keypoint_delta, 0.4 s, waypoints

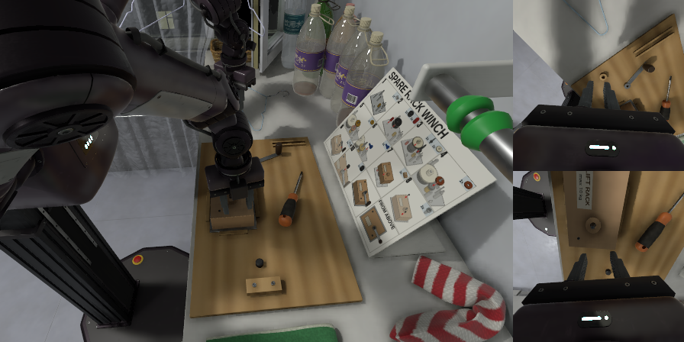R -42 513 386, 0 100 0, 96 -1 27, 43. L -59 471 729, 0 100 0, 82 0 -58, 19. Base. Camera 626, 0 72 69, 100 0 0

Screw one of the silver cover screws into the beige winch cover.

R540547353527499493471499504 L500500498501499501501499501 B500500500
